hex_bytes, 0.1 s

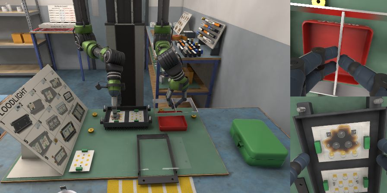R -132 494 739, 0 100 0, -4 0 100, 92, tips 0 -49 146, 12 60 147, -12 60 147. L 147 485 762, -10 100 0, 99 10 5, 0, tips 0 7 144, 12 -7 146, -12 -8 146. Base. Camera 1347, 1 50 87, 100 -1 0

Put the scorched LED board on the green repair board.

7F980886A7F08027F2442800800800800800800800800800800800800800800800FF8800800800800800800800800800800800800
